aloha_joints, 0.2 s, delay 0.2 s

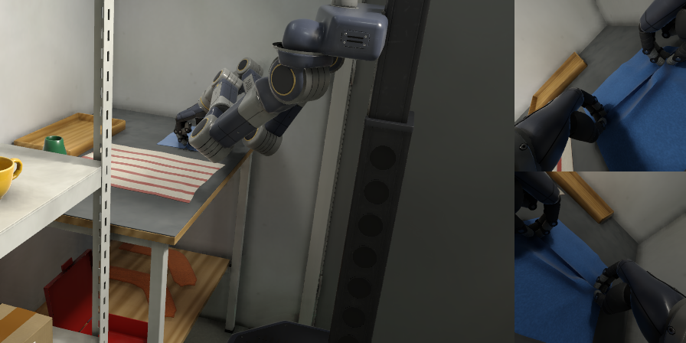R joints -6 32 59 100 6 -98 -60, 459 -384 14, 2 0 -100, 99 15 2, 0, tips 17 44 120, 23 58 124, 6 60 124, -10 41 58, -21 41 52. L joints -29 52 -51 67 4 -86 64, 459 -205 13, 1 -1 -100, -99 17 -1, 0, tips 17 -45 120, 23 -59 124, 6 -58 123, -10 -41 57, -21 -41 52. Torso joints 516. Base. Camera -117 1441 569, 20 -92 -34, -96 -25 10
[-0.500, 0.900, -0.893, 1.172, 0.077, -1.493, 1.116, 0.00, 0.017, -0.045, 0.120, 0.023, -0.059, 0.124, 0.006, -0.058, 0.123, -0.010, -0.041, 0.057, -0.021, -0.041, 0.052, -0.105, 0.562, 1.025, 1.748, 0.103, -1.716, -1.046, 0.00, 0.017, 0.044, 0.120, 0.023, 0.058, 0.124, 0.006, 0.060, 0.124, -0.010, 0.041, 0.058, -0.021, 0.041, 0.052, 0.516, 0.000, 0.000, 0.000]

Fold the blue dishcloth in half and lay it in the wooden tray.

[-0.500, 0.907, -0.888, 1.182, 0.082, -1.514, 1.108, 0.00, 0.017, -0.054, 0.117, 0.022, -0.051, 0.122, 0.006, -0.052, 0.121, -0.010, -0.042, 0.056, -0.021, -0.041, 0.051, -0.098, 0.572, 1.016, 1.758, 0.092, -1.734, -1.042, 0.00, 0.018, 0.054, 0.116, 0.022, 0.049, 0.121, 0.006, 0.053, 0.120, -0.010, 0.042, 0.056, -0.021, 0.042, 0.051, 0.516, 0.000, 0.000, 0.000]
